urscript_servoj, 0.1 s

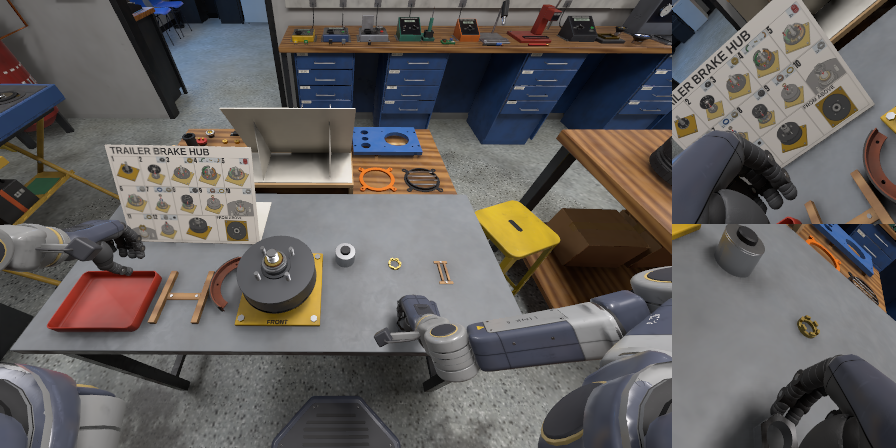R joints 55 72 -145 123 -1 -70 111, 331 -173 27, 0 0 -100, 100 -4 0, 31, tips 15 24 124, 23 70 125, 7 70 125, -9 40 62, -21 39 56. L joints 106 77 -81 116 77 -67 8, 382 411 237, 0 0 -100, -100 0 0, 22, tips 15 -28 124, 21 -65 126, 4 -66 125, -13 -66 122, -28 -68 109. Torso joints 672. Base. Head 0 50. Camera 110 1 679, 64 0 -77, 0 -100 0
servoj([0.9660, 1.2506, -2.5278, 2.1536, -0.0243, -1.2178, 1.9323]) # right
rq_move(173) # right
set_thumb([0.015, 0.024, 0.124]) # right
set_index([0.023, 0.070, 0.125]) # right
set_middle([0.007, 0.070, 0.125]) # right
set_ring([-0.009, 0.040, 0.062]) # right
set_little([-0.021, 0.039, 0.056]) # right
servoj([1.8469, 1.3484, -1.4173, 2.0218, 1.3381, -1.1631, 0.1457]) # left
rq_move(197) # left
set_thumb([0.015, -0.028, 0.124]) # left
set_index([0.021, -0.065, 0.126]) # left
set_middle([0.004, -0.066, 0.125]) # left
set_ring([-0.013, -0.066, 0.122]) # left
set_little([-0.028, -0.068, 0.109]) # left
set_torso([0.672])
set_base([0.000, 0.000, 0.0000])
set_head([-0.0006, 0.8713])

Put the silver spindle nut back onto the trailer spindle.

servoj([0.9657, 1.3105, -2.4803, 2.2264, 0.0388, -1.2435, 1.9142]) # right
rq_move(211) # right
set_thumb([0.016, 0.036, 0.121]) # right
set_index([0.023, 0.063, 0.124]) # right
set_middle([0.006, 0.063, 0.123]) # right
set_ring([-0.009, 0.040, 0.059]) # right
set_little([-0.021, 0.039, 0.055]) # right
servoj([1.8457, 1.3529, -1.4115, 2.0216, 1.3439, -1.1665, 0.1467]) # left
set_thumb([0.015, -0.028, 0.125]) # left
set_middle([0.004, -0.066, 0.126]) # left
set_torso([0.670])
set_base([0.000, 0.000, -0.0001])
